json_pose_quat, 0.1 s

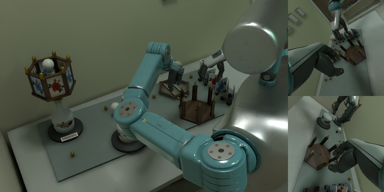R 399 -366 157, 1 0 -100, 80 60 1, 36, tips 15 21 124, 24 72 125, 6 73 125. L 470 -181 212, -1 0 -100, -17 98 0, 36, tips 15 -21 125, 24 -72 125, 6 -72 125. Base. Camera -67 679 927, 50 -62 -60, -80 -60 -5
{"right": {"position": [0.399, -0.366, 0.157], "rotation": [0.002, 0.449, 0.893, 0.003], "gripper": 0.036, "thumb": [0.015, 0.021, 0.124], "index": [0.024, 0.072, 0.125], "middle": [0.006, 0.073, 0.125]}, "left": {"position": [0.470, -0.181, 0.212], "rotation": [0.003, 0.087, -0.996, -0.002], "gripper": 0.036, "thumb": [0.015, -0.021, 0.125], "index": [0.024, -0.072, 0.125], "middle": [0.006, -0.072, 0.125]}, "base": [0.000, 0.000, 0.000]}

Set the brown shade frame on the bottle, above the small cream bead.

{"right": {"position": [0.398, -0.369, 0.146], "rotation": [0.003, 0.449, 0.894, 0.001], "index": [0.024, 0.071, 0.125]}, "left": {"position": [0.460, -0.217, 0.179], "rotation": [0.000, 0.067, -0.998, -0.002], "gripper": 0.035}}
